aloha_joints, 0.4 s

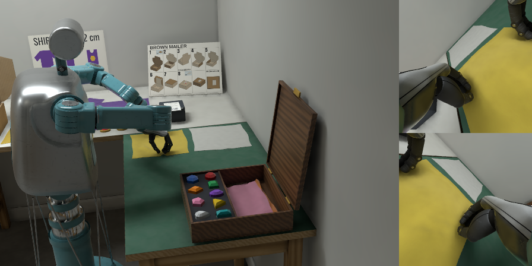R joints 90 5 -107 110 41 -97 120, 431 20 14, 4 0 -100, 98 -17 4, 8, tips 16 36 122, 21 56 123, 4 62 124. L joints 75 61 -89 128 31 -64 70, 465 209 14, 3 -1 -100, -98 17 -3, 9, tips 16 -37 123, 21 -60 124, 4 -63 124. Torso joints 269. Base. Camera 35 -1761 899, 28 87 -41, 94 -33 -5
[1.305, 1.057, -1.553, 2.229, 0.549, -1.118, 1.223, 0.09, 0.016, -0.037, 0.123, 0.021, -0.060, 0.124, 0.004, -0.063, 0.124, 1.577, 0.094, -1.859, 1.928, 0.716, -1.684, 2.091, 0.08, 0.016, 0.036, 0.122, 0.021, 0.056, 0.123, 0.004, 0.062, 0.124, 0.269, 0.000, 0.000, 0.000]

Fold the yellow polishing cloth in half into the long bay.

[1.303, 1.055, -1.554, 2.225, 0.546, -1.116, 1.223, 0.07, 0.016, -0.041, 0.122, 0.021, -0.059, 0.123, 0.004, -0.061, 0.124, 1.575, 0.093, -1.864, 1.925, 0.709, -1.684, 2.093, 0.00, 0.017, 0.046, 0.120, 0.021, 0.052, 0.123, 0.004, 0.058, 0.124, 0.269, 0.000, 0.000, 0.000]
